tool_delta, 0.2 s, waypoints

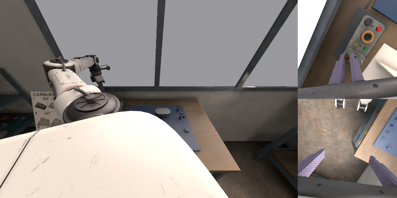R 347 163 46, 0 100 0, -34 0 94, 128. L -357 453 647, 0 100 0, 61 0 -79, 13. Base. Head 70 38. Camera 586, 0 61 79, 100 0 0

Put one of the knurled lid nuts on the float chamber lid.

R500500500 L497496509500499498487 B500500500 E500500
